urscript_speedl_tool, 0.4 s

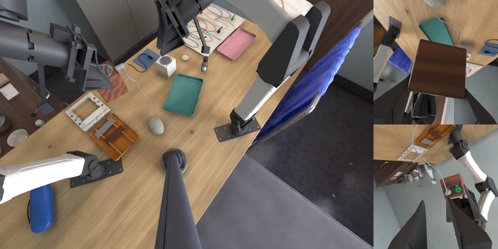R -76 340 394, -82 40 -41, 35 -21 -91, 40. L -225 331 273, 61 70 38, -62 12 78, 70. Camera 1471, 0 92 39, 100 0 0

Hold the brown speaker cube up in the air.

speedl(in_tool([-0.075, 0.039, 0.070, -0.36, -0.21, -0.42]), a=5) # right
rq_move(119) # right
speedl(in_tool([0.000, 0.000, 0.000, 0.00, 0.00, 0.00]), a=5) # left
rq_move(52) # left
